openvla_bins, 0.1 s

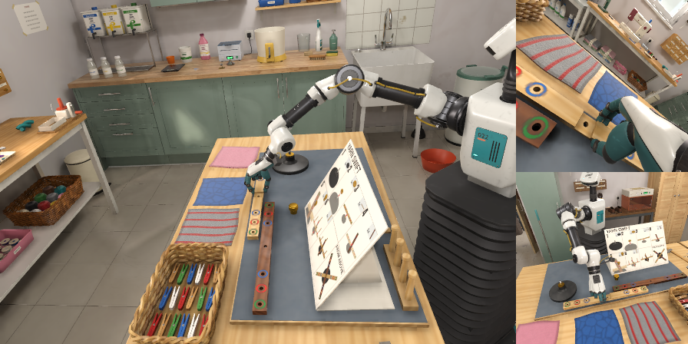R 4 67 1320, 10 85 51, -99 4 13, 29, tips 16 25 124, 24 69 125, 7 69 125, -10 40 60, -21 39 54. Base. Camera 770, -10 -85 -51

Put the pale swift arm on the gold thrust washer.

127 124 125 128 128 128 39 128 128 128 128 128 128 128 128 128 128 128 128 128 128 128 128 128 128
